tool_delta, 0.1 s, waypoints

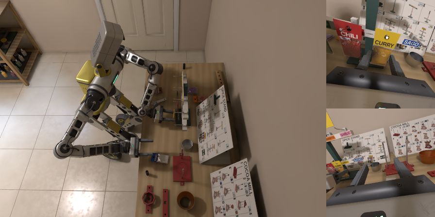R -116 1252 540, 100 0 -1, -1 0 -100, 72. L 17 1317 789, 97 25 -5, -5 0 -100, 49. Base. Camera 1402, -3 84 54, 100 4 0

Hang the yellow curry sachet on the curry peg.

R500500500498501500500 L502501517499499500499 B501500500
